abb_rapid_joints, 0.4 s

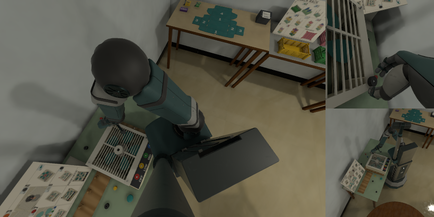R joints -63 27 135 -23 -28, 270 405 886, 30 -3 -95, 9 100 0, 38, tips 15 20 124, 24 73 125, 6 73 125. Torso joints 647. Base. Camera -8 152 1573, 34 -13 -93, -37 -93 0
MoveAbsJ [-62.9,27.4,134.9,-22.7,-28.0], vmax, fine, tool0;
g_MoveTo 38.1;
Set_thumb [15.4,20.0,123.8];
Set_index [23.8,73.2,125.2];
Set_middle [6.0,73.2,125.1];
Set_torso [647.5];
Set_base [0.0,0.0,0.0];

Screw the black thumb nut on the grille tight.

MoveAbsJ [-62.9,29.8,134.4,-24.6,-27.8], vmax, fine, tool0;
g_MoveTo 38.6;
Set_thumb [15.5,19.7,123.8];
Set_index [23.9,73.3,125.2];
Set_middle [6.0,72.8,124.7];
Set_base [-0.1,0.0,0.0];
